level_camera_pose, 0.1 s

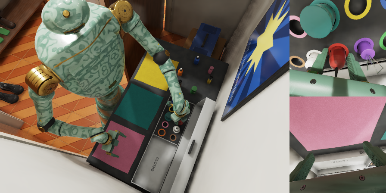R -199 1207 161, 45 88 -16, 33 0 94, 110. L 166 1251 319, 9 98 -15, 83 1 55, 43. Base. Camera 1299, -4 93 36, 100 5 0
R450802290545588484533500594110 L542813330509598485583501555043 B500500500

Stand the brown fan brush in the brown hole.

L542811330509598485583501555043
